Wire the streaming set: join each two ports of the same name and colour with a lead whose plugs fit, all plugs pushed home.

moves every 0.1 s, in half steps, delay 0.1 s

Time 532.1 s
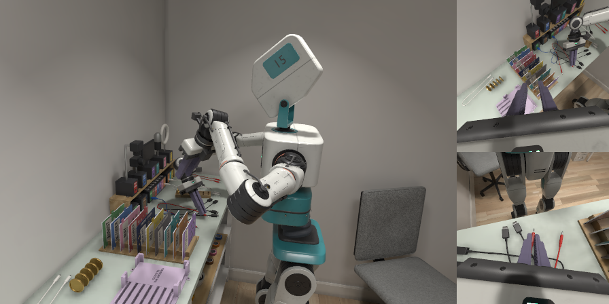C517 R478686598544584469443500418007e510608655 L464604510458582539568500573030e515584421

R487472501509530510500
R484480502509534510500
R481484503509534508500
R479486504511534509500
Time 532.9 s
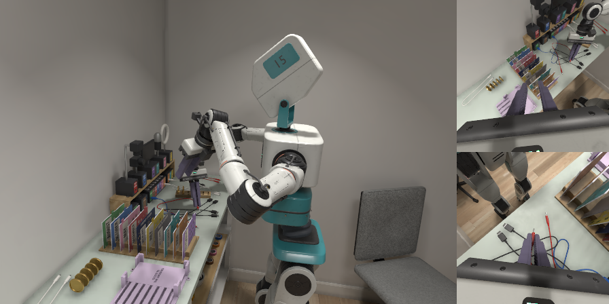C517 R469679599517593468411500454007e517600664 L464604510458582539568500573030e515584421

R472496510511536505500e499484502
R472498510511536505500e496488498
R470498509510536502500e498492499
R473500508508536501500e492490494
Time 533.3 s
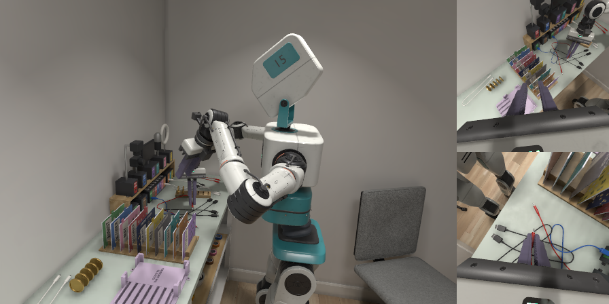C517 R463678601505596472402500480007e517597665 L464604510458582539568500573030e515584421

R473500508508536501500
R472500510506536501500
R472502510504536500500
R470502509504536502500
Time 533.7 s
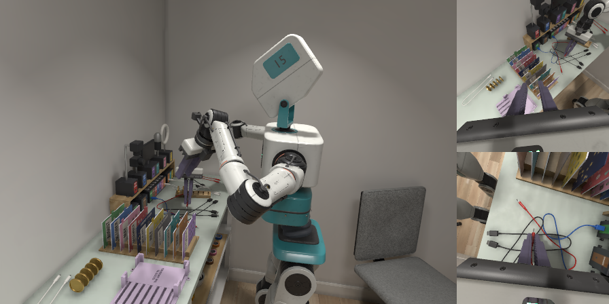C517 R457678603498597477400500508007e516596664 L464604510458582539568500573030e515584421

R473500508502538501500
R473500508502538501500
R471502507500538500500
R471504507497536501500
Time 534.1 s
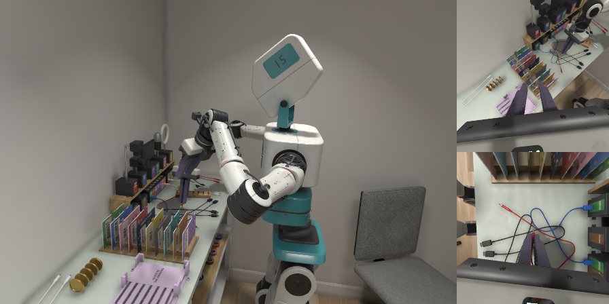C517 R450679605491598480408500540007e514596662 L464604510458582539568500573030e515584421

R473504508497536503500
R473504506497538503500e500494500
R473504506496536505500
R472504505493536506500
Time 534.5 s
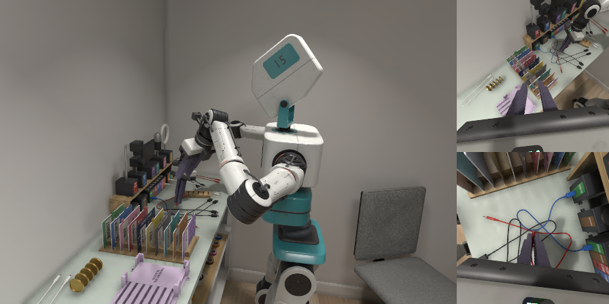C517 R445679606484597481421499561007e514596662 L464604510458582539568500573030e515584421

R471506507493536506500
R471506507494536508500
R472506505493536510500
R473506508493536510500
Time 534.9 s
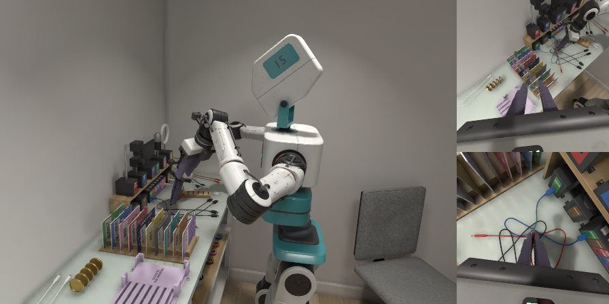C517 R437681608473594482443499582007e515597662 L464604510458582539568500573030e515584421

R473506508493534510500
R473508508494534513500
R473508508494534515500
R475508509496534515500
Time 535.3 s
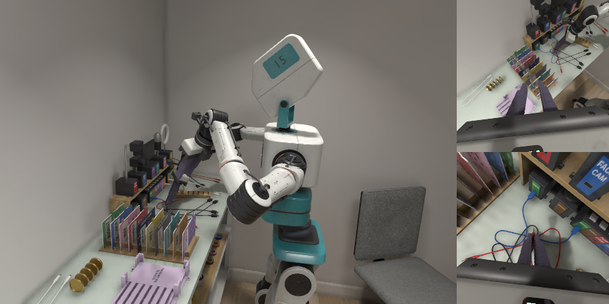C517 R432682609461591486464499593007e515599663 L464604510458582539568500573030e515584421

R475508509496534514500e496508494
R473508506496534515500e493512491
R473508508497534516500e492518488
R472508510499534517500e491522485
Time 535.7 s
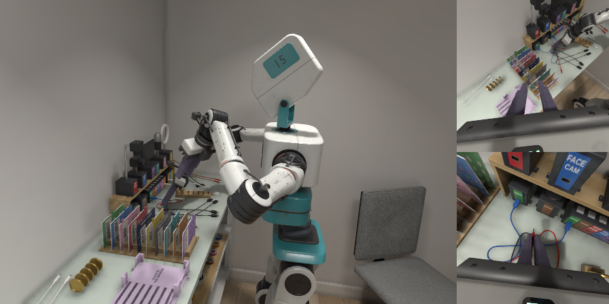C517 R426684611449586495489500599007e515601662 L464604510458582539568500573030e515584421

R471508512499534517500
R462510512500530515500
R453512513502524512500
R457510510501514507500
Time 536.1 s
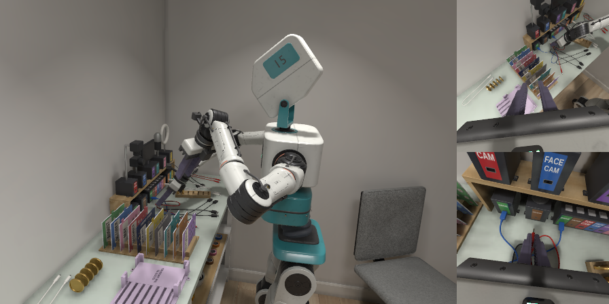C517 R419686613440579508513500599007e512607657 L464604510458582539568500573030e515584421

R466506507
R481504505499502502500
hold
hold
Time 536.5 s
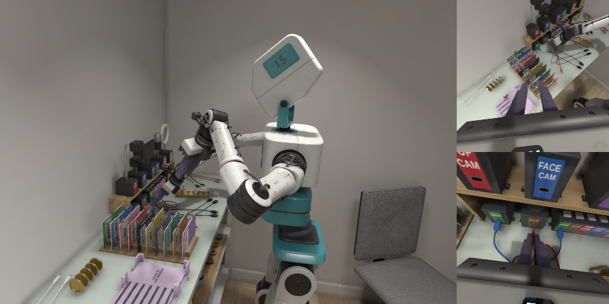C517 R412688615438578511518500598007e509609652 L464604510458582539568500573030e515584421

hold
hold
hold
hold
R496500498
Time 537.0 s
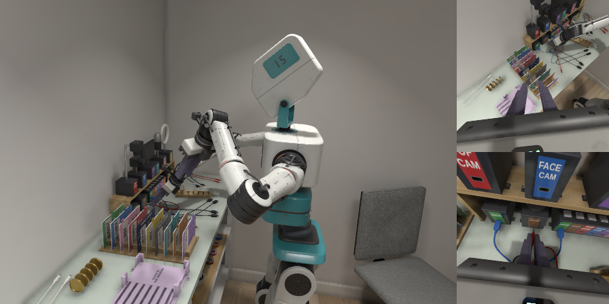C517 R412688615438578511518500598007e509610652 L464604510458582539568500573030e515584421

R490500498500498500500
R488502497
R490502498
R491502501
